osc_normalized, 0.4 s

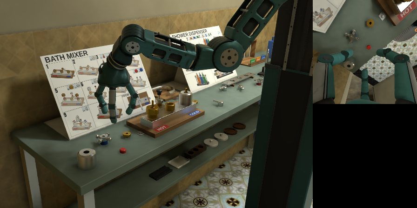R 456 -330 133, 0 0 -100, -23 97 0, 67, tips 0 -42 152, 36 21 153, -37 21 152. Base. Camera 1006 373 526, -67 -64 -38, -70 72 1

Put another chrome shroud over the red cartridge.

[0.005, 0.000, -0.263, 0.000, 0.000, 0.000, 0.08, 0.000, 0.000, 0.000, 0.000, 0.000, 0.000, 0.000, 0.000, 0.000, 0.000, 0.000, 0.000]
